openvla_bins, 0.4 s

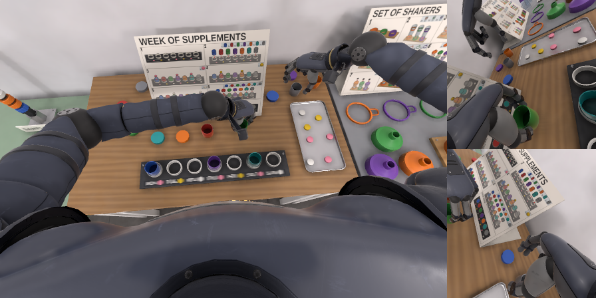R 252 -222 646, 0 36 93, -72 -65 25, 59, tips 15 10 125, 24 83 125, 6 84 126, -10 40 66, -21 39 59. L 66 -88 676, 0 36 93, -80 56 -22, 37, tips 15 -20 124, 24 -71 125, 6 -72 125, -10 -40 59, -21 -40 53. Base. Head -6 69. Camera 674, 0 -36 -93

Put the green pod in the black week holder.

128 128 128 128 128 128 157 128 128 128 128 128 128 128 128 128 128 128 128 128 128 128 71 165 95 128 126 121 58 128 128 128 128 128 128 128 128 128 127 127 127 128 127 127 128 128 128 128 128
